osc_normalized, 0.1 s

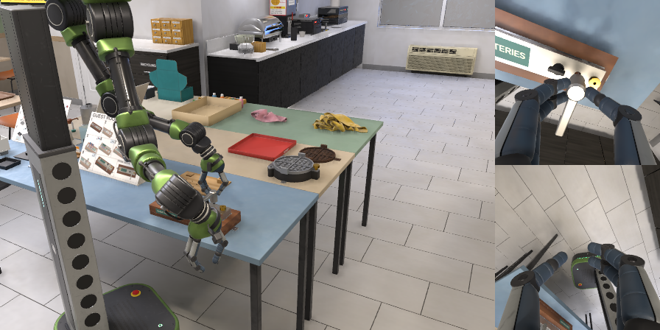R 70 -739 205, 0 0 -100, -100 4 0, 30, tips 0 -24 146, 12 23 147, -12 23 146. L 366 -300 144, -1 1 -100, 62 -78 -1, 20, tips 0 19 144, 12 -19 147, -12 -19 146. Base. Camera -406 -1579 902, 54 74 -40, 80 -60 -2

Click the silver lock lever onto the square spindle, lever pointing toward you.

[0.000, 0.000, 0.000, 0.000, 0.000, 0.000, 0.52, 0.000, 0.000, 0.000, 0.000, 0.000, 0.000, 0.000, 0.000, 0.000, -0.001, 0.006, -0.012, 0.000, 0.000, 0.000, 0.91, 0.000, 0.000, 0.000, 0.000, 0.000, 0.000, 0.000, 0.000, 0.000, 0.000, 0.000, 0.000]
